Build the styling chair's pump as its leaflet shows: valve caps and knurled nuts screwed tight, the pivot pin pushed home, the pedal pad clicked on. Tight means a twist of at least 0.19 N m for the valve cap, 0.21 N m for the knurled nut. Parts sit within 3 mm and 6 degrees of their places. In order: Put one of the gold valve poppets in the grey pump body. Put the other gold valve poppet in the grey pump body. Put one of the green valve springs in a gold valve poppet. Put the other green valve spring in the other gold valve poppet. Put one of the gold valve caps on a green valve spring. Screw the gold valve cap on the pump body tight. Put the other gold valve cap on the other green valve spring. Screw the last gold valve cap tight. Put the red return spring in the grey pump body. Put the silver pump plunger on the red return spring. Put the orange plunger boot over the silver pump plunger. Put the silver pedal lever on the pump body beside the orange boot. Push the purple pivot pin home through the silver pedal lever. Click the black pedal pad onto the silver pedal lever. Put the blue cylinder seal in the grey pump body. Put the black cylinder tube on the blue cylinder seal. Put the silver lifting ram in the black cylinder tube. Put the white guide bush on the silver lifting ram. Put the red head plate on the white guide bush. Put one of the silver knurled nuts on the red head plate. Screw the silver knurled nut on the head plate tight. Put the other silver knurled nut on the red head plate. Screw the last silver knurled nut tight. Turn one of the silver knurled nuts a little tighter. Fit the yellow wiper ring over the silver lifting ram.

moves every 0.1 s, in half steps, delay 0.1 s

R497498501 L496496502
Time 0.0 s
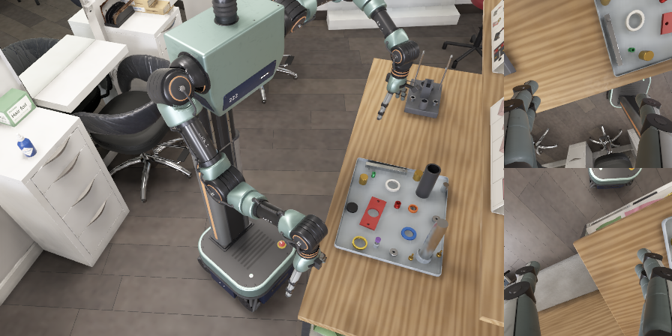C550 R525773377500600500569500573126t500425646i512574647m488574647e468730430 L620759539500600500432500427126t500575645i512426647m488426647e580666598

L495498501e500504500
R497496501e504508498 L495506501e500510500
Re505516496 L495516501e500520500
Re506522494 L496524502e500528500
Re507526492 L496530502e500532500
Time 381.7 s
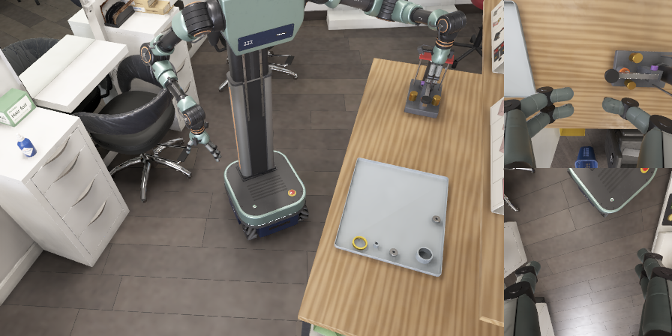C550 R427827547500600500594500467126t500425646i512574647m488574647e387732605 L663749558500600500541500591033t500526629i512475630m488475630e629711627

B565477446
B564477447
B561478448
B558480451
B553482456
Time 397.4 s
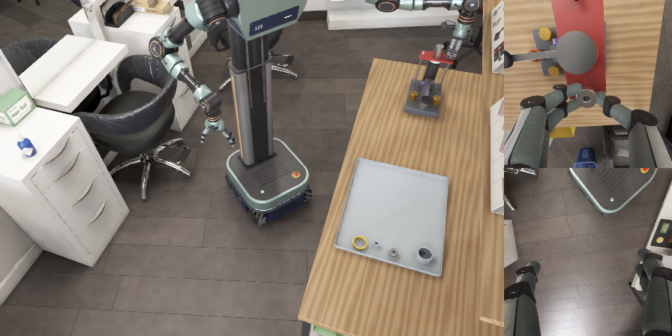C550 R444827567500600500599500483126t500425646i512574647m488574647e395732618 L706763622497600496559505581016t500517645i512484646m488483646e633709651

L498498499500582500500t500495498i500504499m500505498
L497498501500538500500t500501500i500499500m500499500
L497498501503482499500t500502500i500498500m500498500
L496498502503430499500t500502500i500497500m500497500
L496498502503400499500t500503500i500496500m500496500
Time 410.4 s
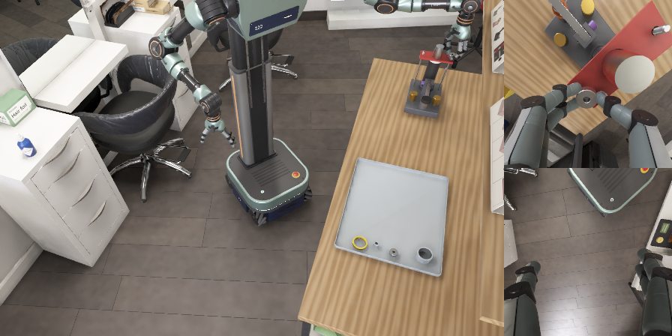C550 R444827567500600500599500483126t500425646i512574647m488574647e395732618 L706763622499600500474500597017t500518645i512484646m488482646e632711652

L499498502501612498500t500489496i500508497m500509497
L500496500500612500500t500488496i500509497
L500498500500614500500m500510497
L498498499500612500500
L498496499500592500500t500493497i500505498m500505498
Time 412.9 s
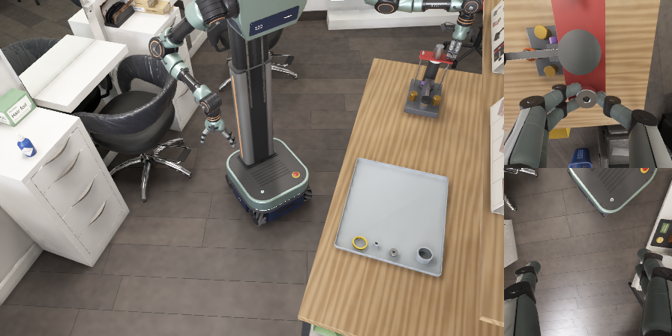C550 R444827567500600500599500483126t500425646i512574647m488574647e395732618 L706763622500600500557500582017t500518645i512483646m488483646e632710651

L497496501500584500500t500495498i500504499m500504499
L497496501500540500500t500501500i500499500m500499500
L497496501500482500500t500502500i500498500m500498500
L496496502499428497500t500503500i500497500m500497500
L496496502499396497500t500504500i500496500m500496500
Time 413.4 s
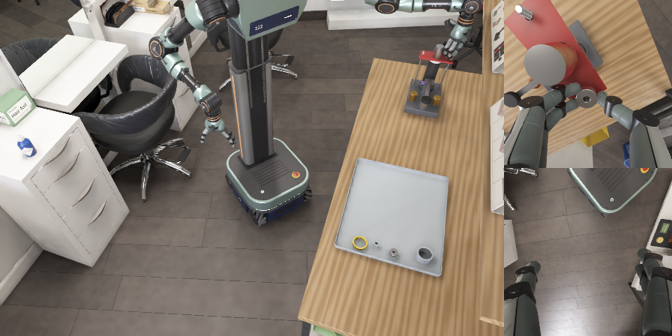C550 R444827567500600500599500483126t500425646i512574647m488574647e395732618 L706763622500600500581500559021t500520645i512481646m488481646e632710650

L496498502500388500500
L495498501499386502500i500497500
L496498500500388500500t500502500
L495496501500386500500t500496500i500504500m500505500
L495496501498388499500m500505500
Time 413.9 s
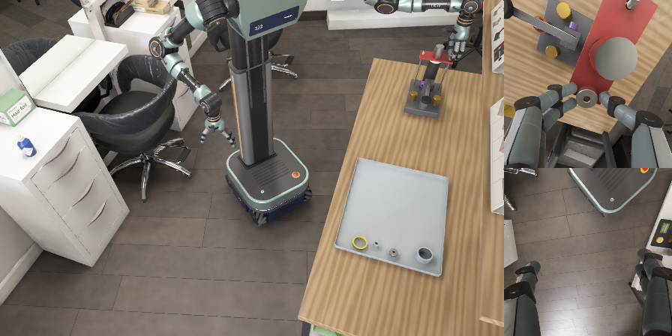C550 R444827567500600500599500483126t500425646i512574647m488574647e395732618 L706763622500600501491499600029t500524645i512477646m488478647e632711651

L496498502498398499500
L497498501500440500500t500496500i500504500m500500499
L497498501500482500500t500496500i500499500m500499500
Lt500498499i500502499m500503499
Lt500494497i500505498m500507498
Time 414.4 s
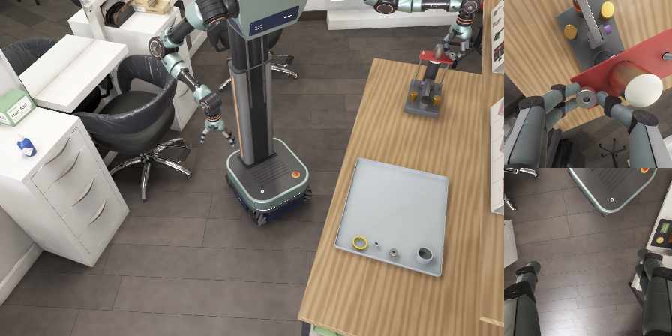C550 R444827567500600500599500483126t500425646i512574647m488574647e395732618 L705763622500600500437500578021t500519645i512481647m488480646e632711652

L499498502500514500500t500490496i500509497m500510497
L499498502500556500500t500493497i500507498m500507498
L499496502500594500500t500493498
L499496502500612500500i500505499m500505499
L499496502500612500500t500491497i500506498m500506498
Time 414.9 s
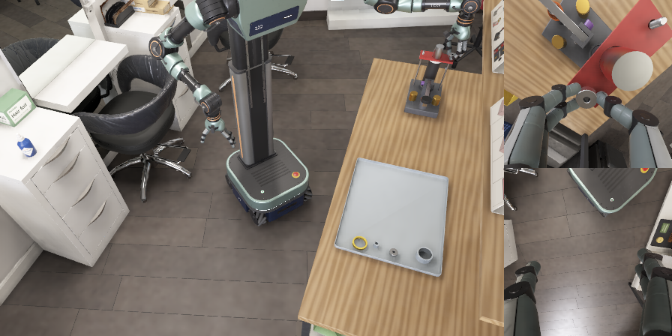C550 R444827567500600500599500483126t500425646i512574647m488574647e395732618 L706763622500600500481500598018t500518645i512483646m488483646e632711651

L499496502500614500500t500490496i500507498m500507498
L500498500500612500500t500489495i500508497m500508497
L498496499500614500500t500489496
L498496499500612500500t500491497i500507498m500507498
L498496499501578498500t500496499i500503499m500503499
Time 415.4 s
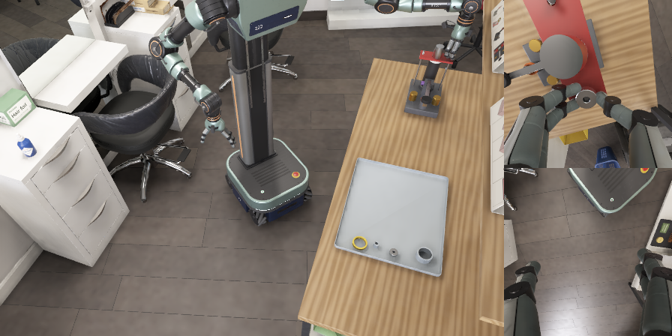C550 R444827567500600500599500483126t500425646i512574647m488574647e395732618 L706763622499600500576500565017t500518644i512483646m488483646e632710651

Lt500501500i500499500m500499500
L497496501500470500500t500502500i500498500m500498500
L496498502500418500500t500503500i500497500m500497500
L496498502500392500500t500503500i500497500m500496500
L495498504500386500500m500497500
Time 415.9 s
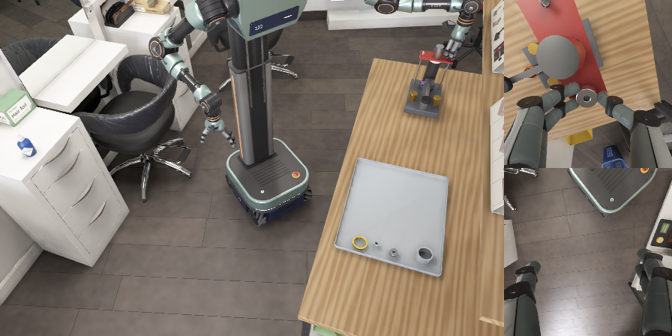C550 R444827567500600500599500483126t500425646i512574647m488574647e395732618 L706764622500600501565500576023t500521645i512480646m488480646e632710650

L495496501498388499500i500498500m500498500
L495496501498388499500t500502500i500498500m500498500
L496496502500388500500t500496500i500504500m500504500
L496498502500386500500i500504500
L496498500500408500500
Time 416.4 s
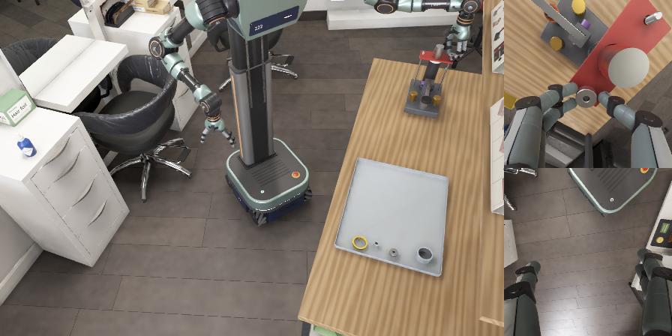C550 R444827567500600500599500483126t500425646i512574647m488574647e395732618 L706763622500600500466500594025t500521645i512479646m488479646e632711652

L497498501500454500500t500496500i500504500m500504500
L497498501500508500500t500499500i500501500m500501500
L499498502500564500500t500494498i500504499m500504499
L499498502500600500500t500491497i500506498m500505498
L499498502500614500500i500507498m500506498
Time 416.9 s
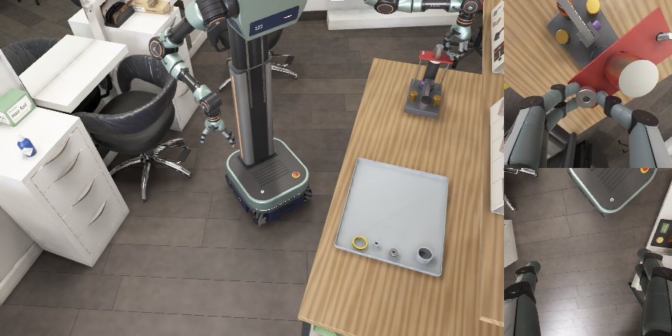C550 R444827567500600500599500483126t500425646i512574647m488574647e395732618 L706763622500600500467500594019t500518645i512482646m488482646e632711651

L497496501500612500500t500491496i500508497m500507497
L498496499500610500500t500490496i500508497m500508497
L498496499500612500500t500491497m500507498
L498496499500614500500t500492497i500506498m500505498
L498496499500604500500t500494498i500505499m500504499
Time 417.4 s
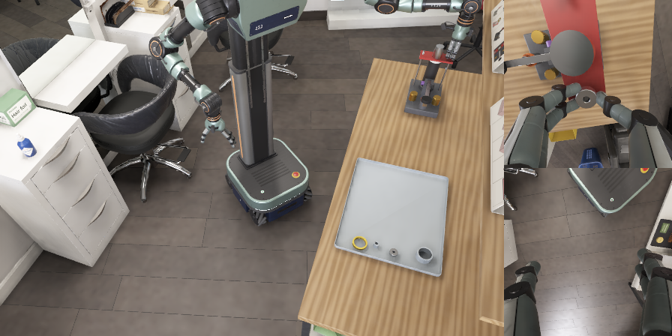C550 R444827567500600500599500483126t500425646i512574647m488574647e395732618 L706764622500600500564500577017t500517645i512483646m488483646e632710651

L497496501500568500500t500498499i500502499m500502499
L497496501500516500500t500501500i500499500m500499500
L496496502500456500500t500502500i500498500m500498500
L495496501501412498500t500503500i500497500m500497500
L495498501501392498500t500503500i500497500m500497500
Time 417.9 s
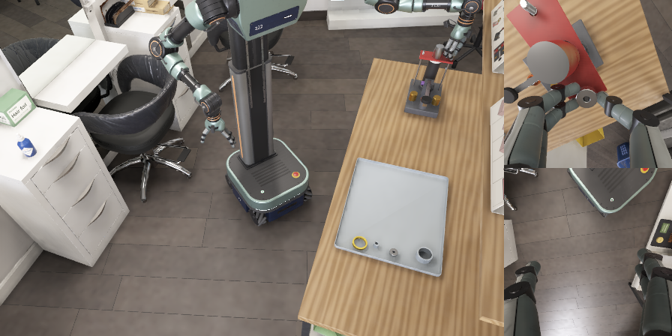C550 R444827567500600500599500483126t500425646i512574647m488574647e395732618 L706763622500600500577500564022t500520645i512481646m488481646e632710650

L496498502498386499500
L496496502498386499500t500502500
L496496502500388500500t500499500i500501500m500500501
L495498501500388500500t500496500i500504500m500504500
L496498500498386499500
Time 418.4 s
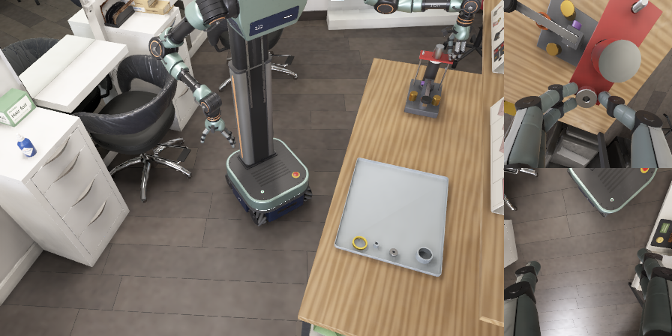C550 R444827567500600500599500483126t500425646i512574647m488574647e395732618 L706763622500600501483499599026t500522645i512479646m488478646e632711651

L497498501498416499500t500496500i500504500m500505500
L497496501500462500500t500499500i500504500m500499500
Lt500498500i500501500m500501500
Lt500493497i500505498m500505498
Lt500488495i500508497m500509497
L498498503500530500500t500488495i500509497m500509497
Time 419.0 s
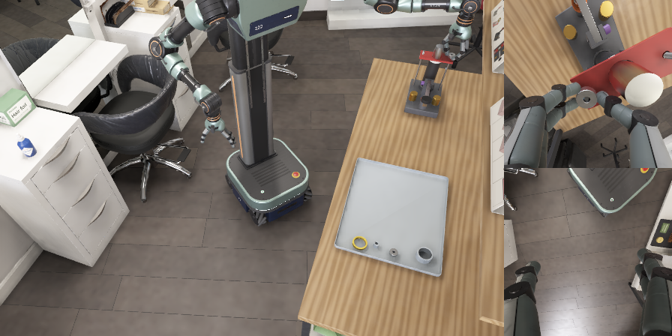C550 R444827567500600500599500483126t500425646i512574647m488574647e395732618 L705763622500600500439500579020t500519645i512482647m488481646e632711652

L499498502500574500500t500490497i500508498m500508498
L499496502500604500500t500492497i500506498m500506498
L499496502500610500500
L499498502500610500500t500490497i500507498m500507498
L500498500500612500500t500491497i500506498m500506498
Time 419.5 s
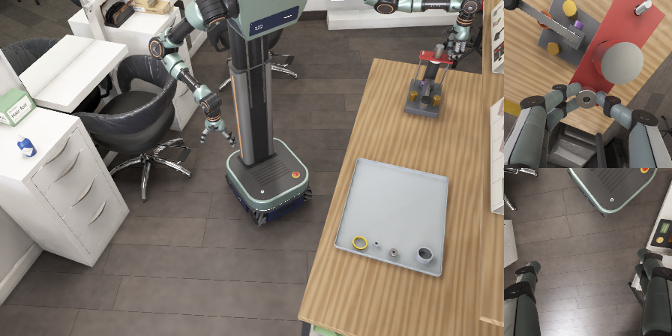C550 R444827567500600500599500483126t500425646i512574647m488574647e395732618 L706764622500600500501500600017t500518645i512483646m488483646e632711651

L500496500500614500500t500489496i500508497m500507498
L498496499500614500500t500488496i500509497m500508498
L498498499500600500500t500492497i500506498m500506498
L498498499500556500500t500498500i500501500m500501500
L497496501500502500500t500501500i500499500m500499500
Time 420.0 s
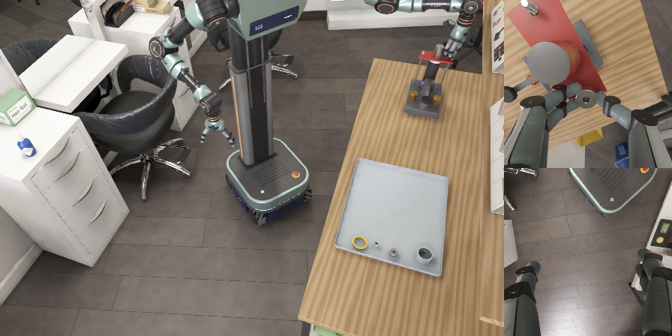C550 R444827567500600500599500483126t500425646i512574647m488574647e395732618 L706764622500600500585500552017t500518645i512483646m488483646e632710651

L497498501500446500500t500503500i500497500m500497500
L497498501500406500500t500503500i500496500m500496500
L495498501501388498500t500504500i500496500m500496500
L494498503501388498500m500498500
L495496504498390499500i500498500m500499500
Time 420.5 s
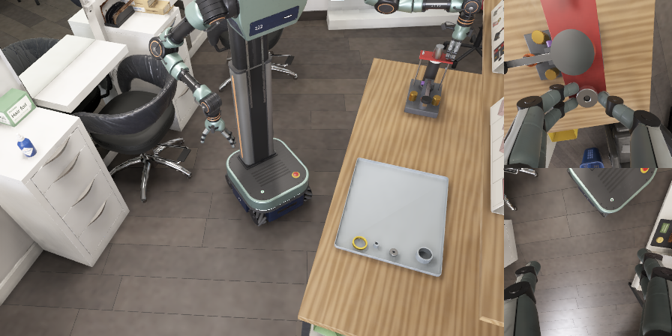C550 R444827567500600500599500483126t500425646i512574647m488574647e395732618 L706764622500600501548500588025t500522645i512479646m488479646e632711651

L496496502498386499500t500496500i500503500m500503500
L497496501500386500500t500495500i500505500m500505500
L496498500500390500500t500495500
L496498500500426500500t500495500i500505500m500505500
Lt500499500i500501500m500501500
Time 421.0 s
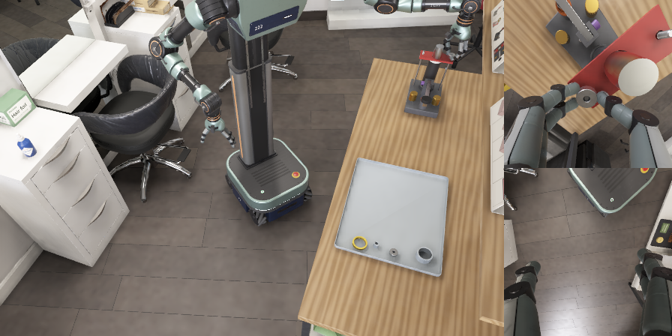C550 R444827567500600500599500483126t500425646i512574647m488574647e395732618 L706764622500600500450500587021t500519646i512482647m488481647e632711651

L499496502500530500500t500494498i500504499m500504499
L498498503500580500500t500489495i500507497m500508497
L499498502500608500500t500487494i500510496m500510496
L499498502500612500500t500488495
L500496500500614500500t500488496i500510497m500510497
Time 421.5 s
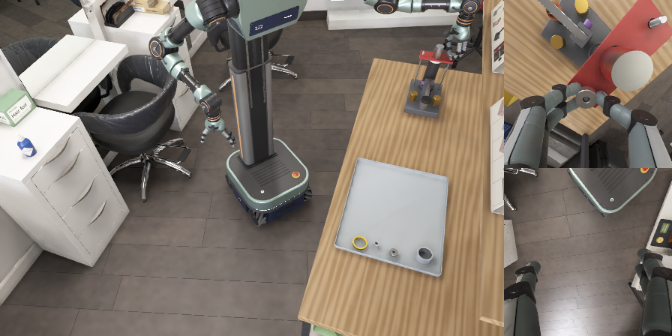C550 R444827567500600500599500483126t500425646i512574647m488574647e395732618 L706764622500600500482499598017t500517645i512483646m488482646e632711651

L500496500500614500500
L498496499500616500500
L498496499500614500500
L498496499500592500500t500493497i500505498m500505498
L497496501500550500500t500499500i500501500m500501500
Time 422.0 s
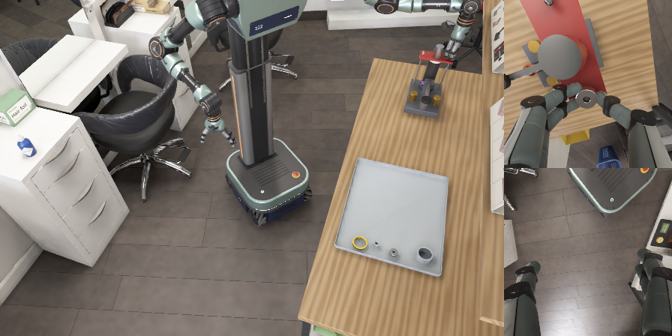C550 R444827567500600500599500483126t500425646i512574647m488574647e395732618 L706764622500600500577500564017t500517645i512484646m488483646e632710651

L497496501500494500500t500501500i500498500m500498500
L496496502500438500500t500502500i500497500m500497500
L496498502500400500500t500503500i500496500m500496500
L496498502500388500500t500505500i500495500m500496500
L495498501500388500500t500505500
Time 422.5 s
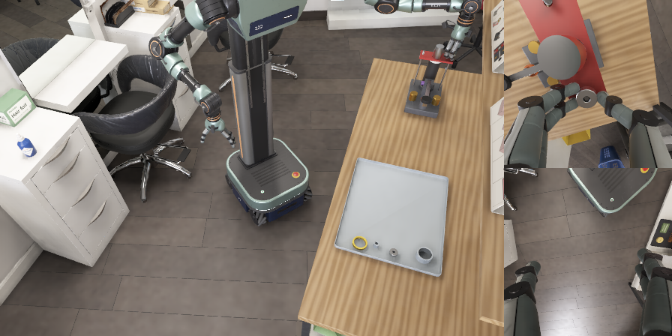C550 R444827567500600500599500483126t500425646i512574647m488574647e395732618 L706764622500600500563500578023t500521646i512480647m488480647e632710651

L495498501500386500500t500503500m500498500
L495496501501386498500t500494500i500505500m500505500
L496496500501388498500t500494500i500505500
L497498501498392499500t500494500i500505500
L497498501498434499500t500495500i500505500m500501500
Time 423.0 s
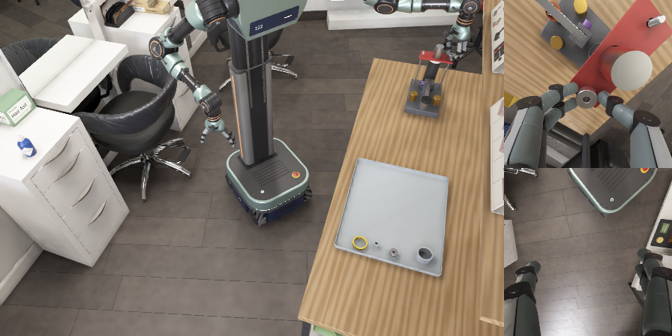C550 R444827567500600500599500483126t500425646i512574647m488574647e395732618 L705764622500600501464499593023t500520646i512480647m488480647e632711651

L496498502500476500500t500496499i500502499m500502499
Lt500492497i500505498m500506498
Lt500488495i500509497m500510497
L497496501500508500500t500488494i500510496m500511496
L499496502500548500500t500489496i500509497m500509497
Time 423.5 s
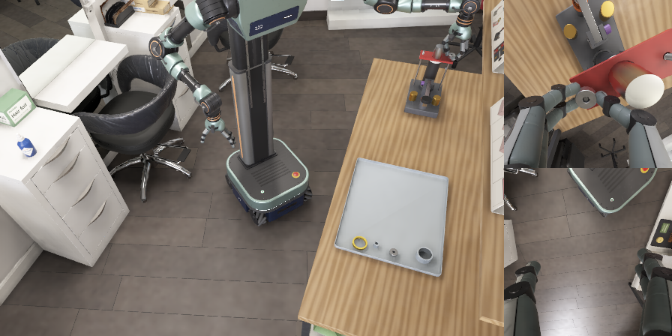C550 R444827567500600500599500483126t500425646i512574647m488574647e395732618 L705764622500600500438500578018t500517646i512482646m488482647e632711652

L499496502500590500500t500491497i500507498m500507498
L499496502500608500500
L499496502500614500500
L500496500500614500500t500490496i500508498m500508498
L498496499500614500500t500488495i500509497m500509497
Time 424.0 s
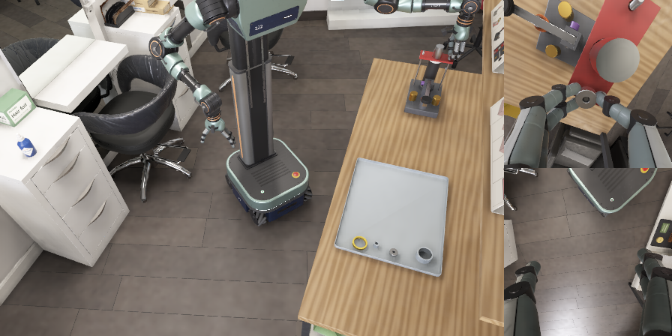C550 R444827567500600500599500483126t500425646i512574647m488574647e395732618 L706764622500600500508500600017t500517645i512483646m488482646e632711651

L498496499500612500500t500487495i500510497m500510497
L498496499500614500500t500488495i500509497
L498496499500584500500t500494498i500504499m500504499
L497496501500542500500t500501500i500499500m500499500
L496496500500482500500t500502500i500498500m500498500
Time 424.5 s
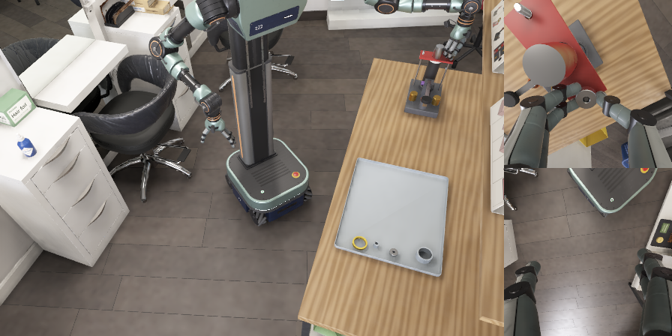C550 R444827567500600500599500483126t500425646i512574647m488574647e395732618 L706764622500600500587500549017t500517645i512483646m488483647e632710650

L495496501500426500500t500503500i500497500m500497500
L496498502501396498500t500503500i500496500m500496500
L496498502501388498500t500505500i500495500m500496500
L495496501498388499500i500497500m500497500
L495496501498388499500t500503500i500498500
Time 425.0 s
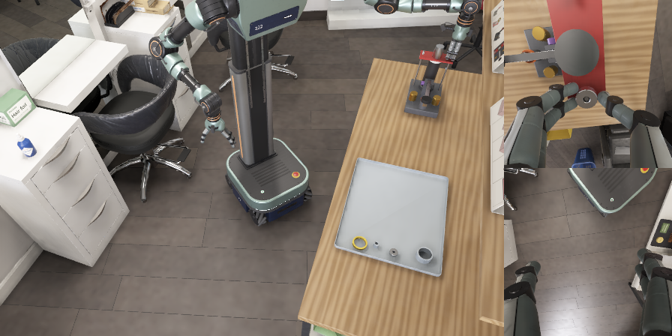C550 R444827567500600500599500483126t500425646i512574647m488574647e395732618 L706764622500600501542499591027t500522646i512478647m488478647e632711651

L496498502500386500500t500494500i500505500m500505500
L497498501500386500500t500494500
L496498500500400500500t500494500i500505500
L496498500500442500500t500494500i500505500m500506500
L496498502498494499500t500496498i500502499m500502499
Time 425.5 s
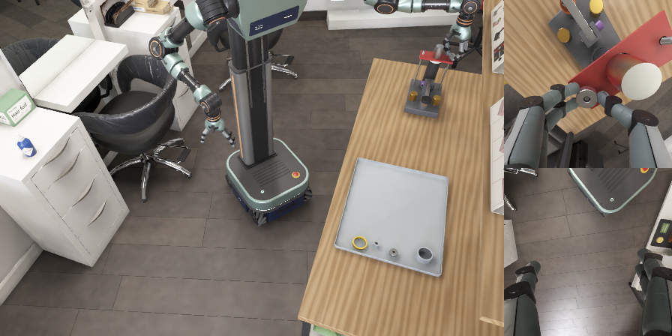C550 R444827567500600500599500483126t500425646i512574647m488574647e395732618 L706764622500600501446499584021t500520646i512481647m488481647e632711651

L498496503498554499500t500491497i500505498m500506498
L499498502500596500500t500487494i500509496m500509496
L500498500500610500500i500510496m500510496
L500496500500612500500t500488495i500511496m500511496
L498496499500612500500i500510497m500510497
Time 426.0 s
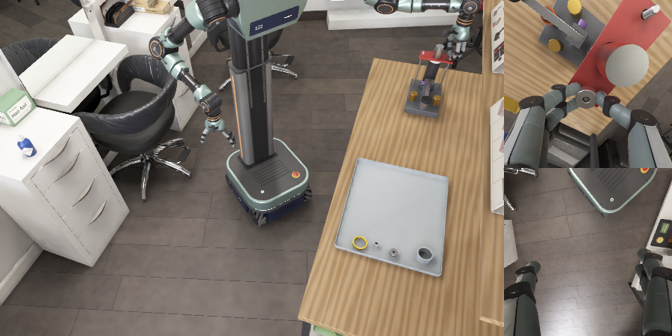C550 R444827567500600500599500483126t500425646i512574647m488574647e395732618 L706764622500600500493500600017t500517645i512482646m488483646e632711652

L498496499500612500500
L498496499500612500500
L498496499501610498500t500489496i500508497m500508497
L497496501501576498500t500496499i500503499m500503499
L497496501500528500500t500501500i500499500m500499500
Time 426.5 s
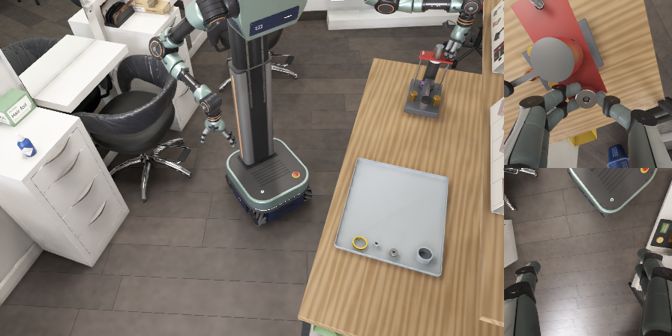C550 R444827567500600500599500483126t500425646i512574647m488574647e395732618 L706764622500600500582500557017t500517645i512483646m488483646e632710651

L497496501500468500500t500502500i500498500m500498500
L496496502500418500500t500503500i500497500m500497500
L495496501500394500500t500503500i500496500m500496500
L495498501500388500500t500503500
L496498502500386500500i500498500
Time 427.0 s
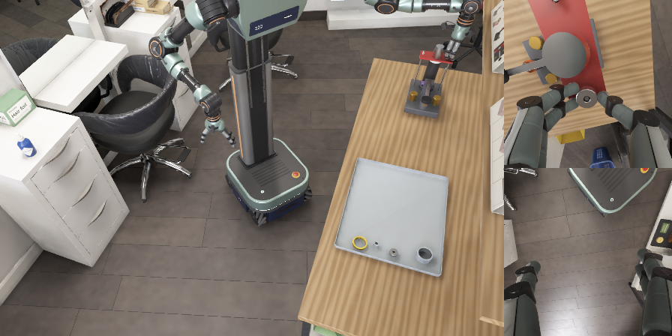C550 R444827567500600500599500483126t500425646i512574647m488574647e395732618 L706764622500600500557500582024t500521646i512480646m488480646e632710651

L496498502498388499500t500502500i500499500m500498500
L495496501498390499500t500495500i500504500m500505500
L495496501500390500500m500505500
L496498502500408500500i500504500
L497498501500452500500t500495500i500504500m500499500
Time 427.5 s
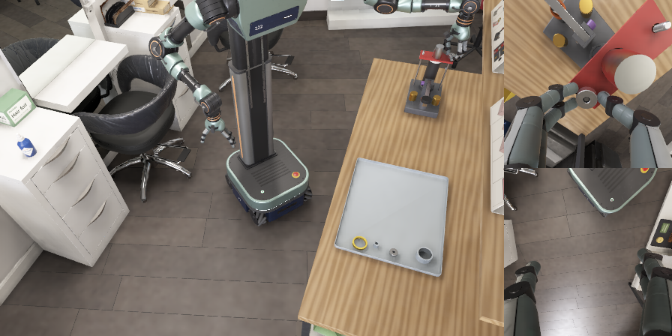C550 R444827567500600500599500483126t500425646i512574647m488574647e395732618 L705764622500600500457500590022t500520646i512480646m488480647e632711652

Lt500498499i500501500m500502499
Lt500493497i500504498m500506498
L497498501500500500500t500488495i500508497m500510497
Lt500486495i500510497m500510497
L497496501500520500500t500487495
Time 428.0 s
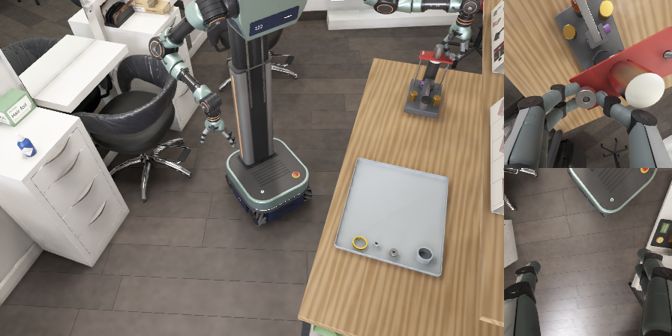C550 R444827567500600500599500483126t500425646i512574647m488574647e395732618 L705764622499600500439500579019t500518645i512482646m488482646e632711652

L499496502500564500500
L499496502500598500500
L499496502500612500500
L500496500500614500500
L500496500500612500500
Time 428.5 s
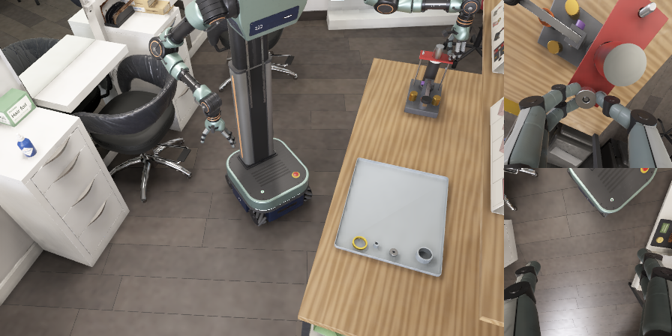C550 R444827567500600500599500483126t500425646i512574647m488574647e395732618 L706764622499600500497500600017t500517645i512483646m488482646e632711651

L498496499500614500500
L498496499500614500500
L498496499500604500500t500491497i500506498m500507498
L497496498498566499500t500497499i500502499m500502499
L496496500498516499500t500501500i500499500m500499500
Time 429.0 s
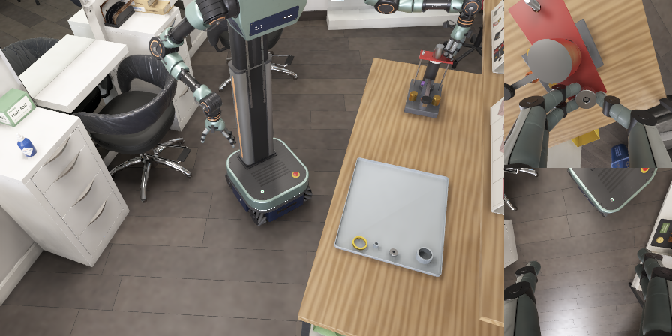C550 R444827567500600500599500483126t500425646i512574647m488574647e395732618 L706764622500600500584500555017t500517645i512483646m488483646e632710650

L496496500500456500500t500502500i500498500m500498500
L496496502500410500500t500503500i500496500m500496500
L496498502500392500500t500503500i500496500m500495500
L495498504500390500500t500504499m500496500
L495496501500386500500
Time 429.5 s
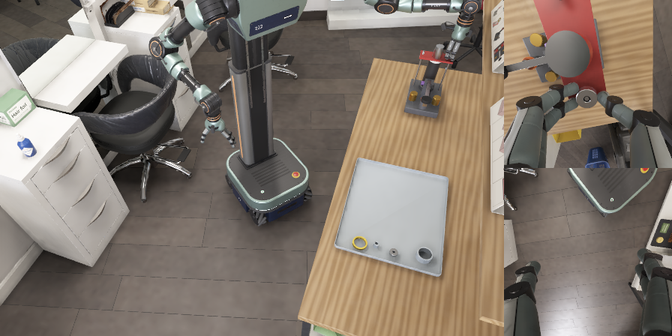C550 R444827567500600500599500483126t500425646i512574647m488574647e395732618 L706764622500600500553500585025t500521646i512479646m488479646e632711651

L495496501500386500500t500498500i500501500m500501500
L495498501500386500500t500496500i500504500m500504500
L496498502500388500500
L497498501500418500500t500495500i500504500m500504500
L497496501500462500500t500496500i500504500m500504500
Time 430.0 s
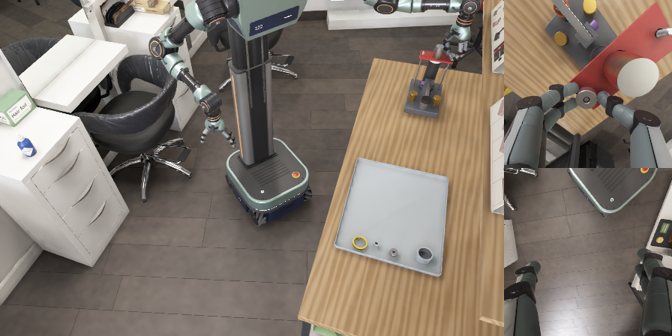C550 R444827567500600500599500483126t500425646i512574647m488574647e395732618 L705764622499600500452500588023t500521645i512480646m488480646e632711652

L497496501500520500500t500501500i500499500m500504500
L499498502500574500500t500499500i500501500m500501500
L499498502500602500500t500493498i500505499m500503499
L499498502500612500500t500489496i500508497m500506497
L497496501500612500500t500489496i500508497m500508497
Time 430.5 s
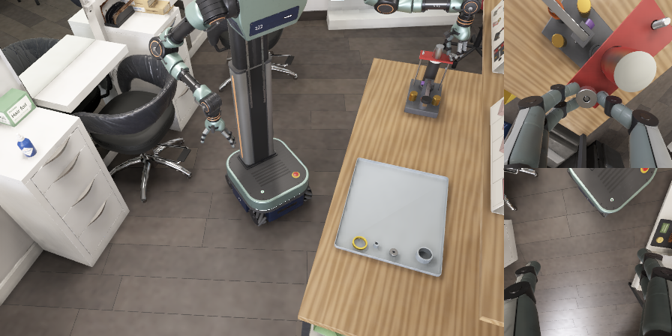C550 R444827567500600500599500483126t500425646i512574647m488574647e395732618 L706764622499600500479500598020t500519646i512481647m488482647e632711651

L497496501500616500500t500492497i500507498m500507498
L498496499500614500500t500490496i500508497m500508497
L497494501500614500500t500489495m500509497
L496494500500600500500t500492497i500506498m500506498
L497496501500558500500t500498500i500501500m500501500
